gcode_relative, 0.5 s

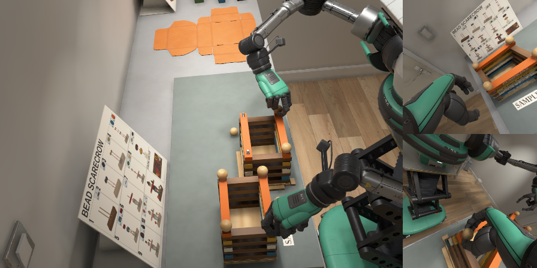R 435 -75 1011, -1 0 -100, -55 84 0, 22, tips 16 27 124, 24 64 125, 6 64 125, -10 43 56, -22 42 51. L 491 397 1050, 0 -1 -100, -100 1 0, 44, tips 15 -17 125, 24 -76 125, 6 -77 125, -10 -40 66, -22 -39 59. Base. Camera 624 978 1886, 4 -74 -67, -100 3 -10

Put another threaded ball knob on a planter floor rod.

T1 G91 G1 X-0.1 Y0.2 Z-0.1 A-0.1 B0.3 C-53.8 S6.6
